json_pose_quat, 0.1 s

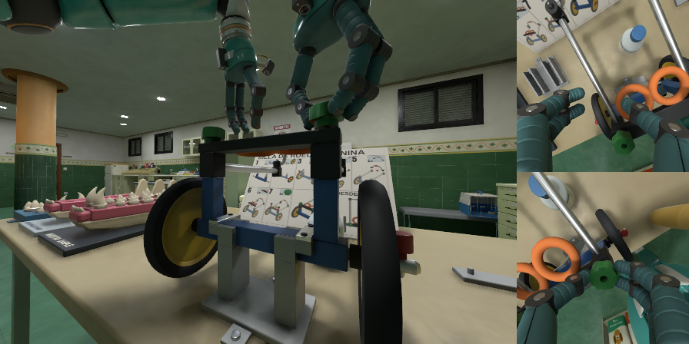R 398 29 1158, -5 1 -100, -64 -77 3, 27, tips 0 -22 145, 12 22 146, -12 22 146. L 506 173 1187, 17 -7 -98, -63 -77 -5, 46, tips 0 32 146, 12 -31 147, -12 -31 146. Base. Head 21 -1. Camera 191 31 1087, 94 35 1, 35 -94 0
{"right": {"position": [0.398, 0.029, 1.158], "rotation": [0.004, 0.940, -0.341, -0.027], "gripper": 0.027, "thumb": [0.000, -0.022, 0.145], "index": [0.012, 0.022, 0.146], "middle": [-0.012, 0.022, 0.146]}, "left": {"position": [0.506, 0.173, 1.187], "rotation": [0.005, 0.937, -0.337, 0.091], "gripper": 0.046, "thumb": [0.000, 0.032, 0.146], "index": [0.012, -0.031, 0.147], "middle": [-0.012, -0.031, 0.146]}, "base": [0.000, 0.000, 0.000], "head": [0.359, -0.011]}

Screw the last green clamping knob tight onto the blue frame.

{"right": {"position": [0.398, 0.029, 1.156], "rotation": [0.005, 0.817, -0.576, -0.031], "gripper": 0.012, "thumb": [0.000, -0.007, 0.141], "index": [0.012, 0.008, 0.142], "middle": [-0.012, 0.011, 0.142]}, "left": {"gripper": 0.047, "thumb": [0.000, 0.033, 0.146]}}
